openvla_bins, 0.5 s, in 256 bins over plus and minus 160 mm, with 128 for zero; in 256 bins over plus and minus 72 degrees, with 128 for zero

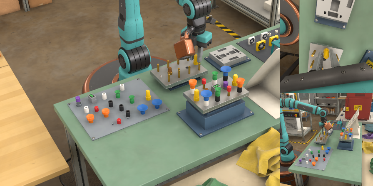R 220 -138 1831, 6 79 61, 81 32 -50, 23. Camera 1068, -6 -80 -60

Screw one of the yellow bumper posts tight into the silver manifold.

128 128 128 121 44 64 52
